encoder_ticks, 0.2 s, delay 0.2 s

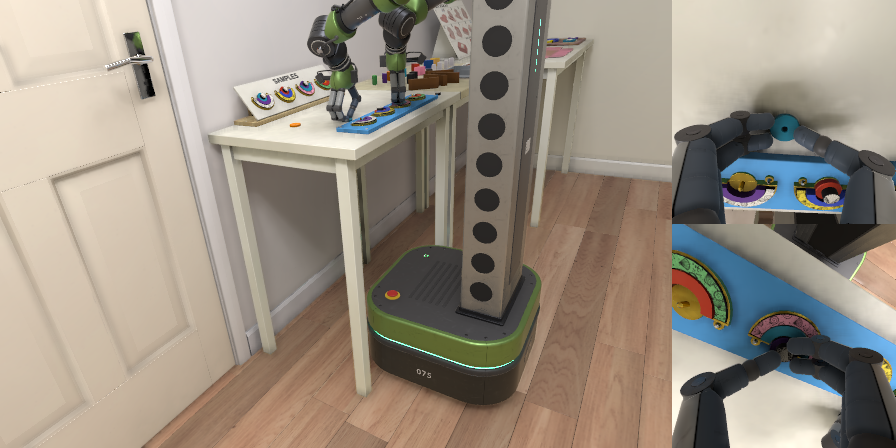R joints -70 -15 88 -31 -98 -49, 205 -45 824, 0 0 -100, -53 85 0, 6, tips 0 -12 127, 12 11 130, -12 12 130. L joints -9 -21 88 44 -68 80, 282 119 804, 1 0 -100, -2 -100 0, 19, tips 0 18 129, 12 -18 131, -12 -18 131. Torso joints 816. Base. Camera -400 1168 1087, 53 -73 -44, -83 -55 -9
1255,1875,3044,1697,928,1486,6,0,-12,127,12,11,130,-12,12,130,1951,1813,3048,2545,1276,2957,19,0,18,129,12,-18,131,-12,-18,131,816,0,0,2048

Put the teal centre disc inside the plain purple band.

1257,1872,3054,1697,922,1479,0,0,-3,124,12,5,127,-12,5,127,1951,1813,3047,2545,1277,2957,4,0,7,123,12,-10,127,-12,-9,127,817,0,0,2048
